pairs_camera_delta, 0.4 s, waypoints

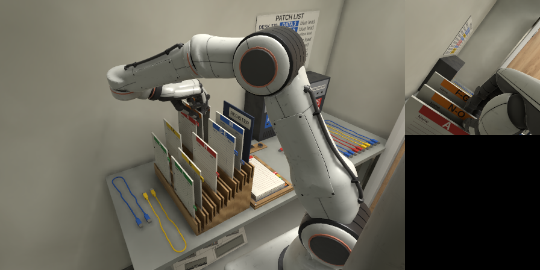R -18 -81 862, 41 62 67, 75 -65 14, 0, tips 21 56 176, 33 77 178, 9 78 178, -14 59 82, -30 59 74. Base. Camera 705, -1 -85 -53

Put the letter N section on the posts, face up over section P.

position x=+4 y=-15 z=-7 rotation rx=-5.1 ry=-4.4 rz=+7.1 thumb thumb_x=+3 thumb_y=+25 thumb_z=-10 index index_x=-3 index_y=-14 index_z=-5 middle middle_x=-1 middle_y=-12 middle_z=-6 ring ring_x=+0 ring_y=+2 ring_z=-3 little little_x=+0 little_y=+1 little_z=-2
